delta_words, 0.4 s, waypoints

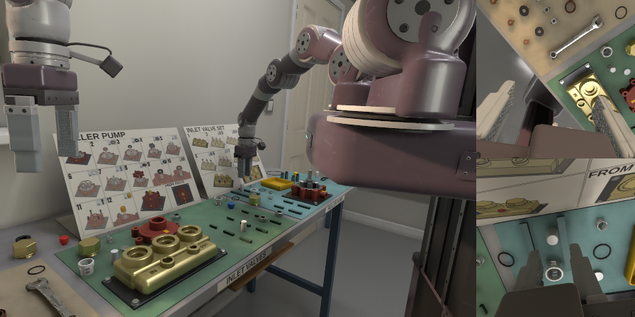R 41 301 1152, 0 100 0, 61 0 79, 34. L -268 92 409, 0 100 0, -10 0 100, 94. Base. Camera 378, 1 20 98, 100 -5 0

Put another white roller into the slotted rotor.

R left 8 down 3 cw 1 L right 1 tipaway 0 B500500500
